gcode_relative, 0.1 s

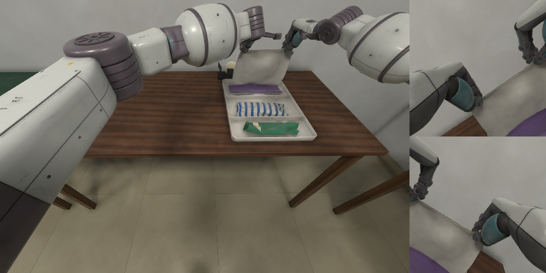R 1046 -390 1042, 50 7 -86, 86 9 50, 0, tips 22 50 153, 31 64 155, 5 60 154. L 1041 -189 1043, 50 -5 -87, -86 9 -50, 0, tips 21 -46 153, 26 -61 154, 6 -58 153. Base. Head 0 49. Camera 233 0 1321, 66 0 -75, 0 -100 0

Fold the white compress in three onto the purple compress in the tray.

T1 G91 G1 X-3.8 Y-0.1 Z-3.3 A0.0 B0.0 C0.0 S0.4
T2 G91 G1 X-3.2 Y-0.2 Z-3.2
